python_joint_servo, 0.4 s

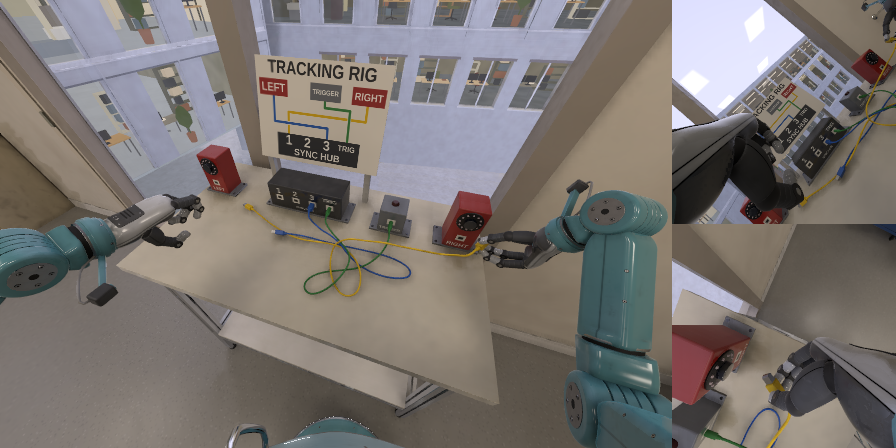R joints 23 25 17 107 43 -115 129, 477 -347 139, 55 67 -50, -27 -42 -87, 9, tips 16 34 124, 23 59 125, 6 58 125. L joints -11 76 5 126 63 -17 3, 467 291 218, 52 -24 -82, -66 50 -56, 16, tips 17 -25 107, 17 -68 108, 6 -43 74. Torso joints 363. Base. Head 0 46. Camera 130 0 571, 70 0 -72, 0 -100 0
right.servo_j([0.409, 0.431, 0.296, 1.862, 0.757, -2.012, 2.249])
right.gripper.move(0.009)
right.move_thumb(0.016, 0.034, 0.124)
right.move_index(0.023, 0.059, 0.125)
right.move_middle(0.006, 0.058, 0.125)
left.servo_j([-0.195, 1.325, 0.079, 2.200, 1.102, -0.298, 0.056])
left.gripper.move(0.016)
left.move_thumb(0.017, -0.025, 0.107)
left.move_index(0.017, -0.068, 0.108)
left.move_middle(0.006, -0.043, 0.074)
torso.move(0.363)
base.move(0.000, 0.000, 0.000)
head.move(0.001, 0.802)

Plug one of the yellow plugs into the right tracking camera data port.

right.servo_j([0.340, 0.427, 0.322, 1.855, 0.818, -1.913, 2.231])
right.gripper.move(0.000)
right.move_thumb(0.016, 0.048, 0.119)
right.move_index(0.023, 0.052, 0.123)
right.move_middle(0.006, 0.051, 0.122)
left.servo_j([-0.198, 1.323, 0.083, 2.203, 1.099, -0.301, 0.058])
left.move_index(0.017, -0.068, 0.107)
left.move_middle(0.006, -0.044, 0.074)
